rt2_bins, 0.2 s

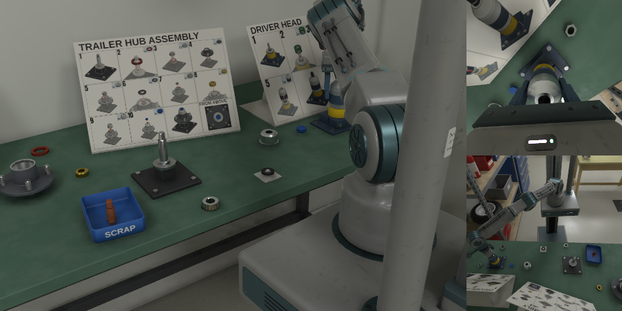R 579 -477 95, 0 0 -100, -69 -73 0, 60. Camera -346 613 648, 70 -53 -47, -61 -79 -2

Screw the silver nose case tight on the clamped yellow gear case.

0 128 128 128 128 128 125 95
